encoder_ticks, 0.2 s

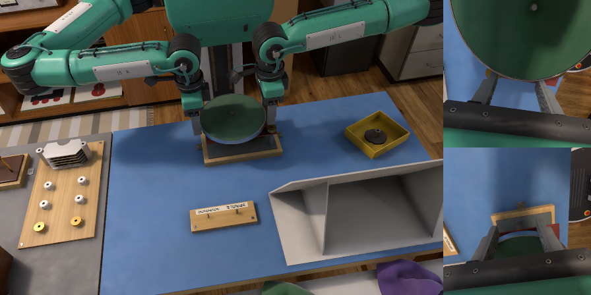R joints 88 37 -85 121 91 -95 -8, 466 -113 117, 0 -1 -100, -100 -2 0, 60. L joints 99 32 -97 120 94 -84 -2, 462 80 115, 1 0 -100, -100 -2 -1, 60. Torso joints 588. Base. Camera 1145 -76 784, -65 2 -76, 11 99 -7
3052,2471,1083,3423,3079,972,1960,60,3171,2416,946,3412,3123,1087,2028,60,588,0,0,2048

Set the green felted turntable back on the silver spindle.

3051,2490,1088,3438,3080,974,1956,96,3177,2424,948,3417,3130,1087,2025,60,589,0,0,2048
